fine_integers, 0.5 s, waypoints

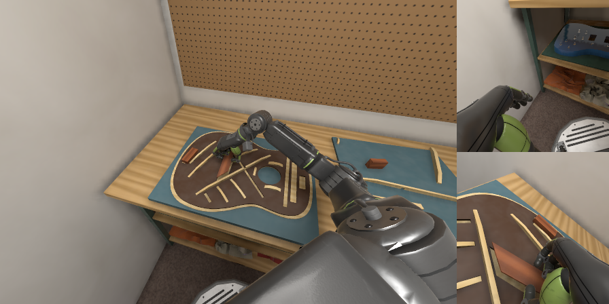R 495 -254 912, -4 3 -100, 70 72 -1, 18, tips 16 24 107, 17 69 108, 6 44 68, -10 42 60, -22 40 54. L 146 220 773, -8 -38 -92, -98 -13 14, 96, tips 15 12 123, 21 -106 124, 4 -106 125, -13 -107 122, -28 -104 102. Base. Head -29 46. Camera 91 -39 1432, 61 -33 -72, -48 -88 0
49524,-25419,91236,-11614,-28710,-187,1801,1649,2376,10671,1689,6916,10811,637,4437,6774,-1019,4171,6003,-2181,3984,5431,14594,22043,77278,21153,-18029,2647,9600,1505,1202,12308,2109,-10568,12423,398,-10623,12529,-1253,-10687,12155,-2813,-10439,10220,0,0,0,-4998,7976

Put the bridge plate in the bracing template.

49580,-25786,89367,-11936,-28298,-385,1418,1640,2554,10596,1707,6585,10682,638,4437,6785,-1028,4180,6011,-2148,3981,5434,14605,22037,77276,21152,-18026,2644,9600,1502,1196,12309,2111,-10565,12424,397,-10618,12530,-1256,-10691,12154,-2815,-10437,10222,-19,-10,0,-4975,7972
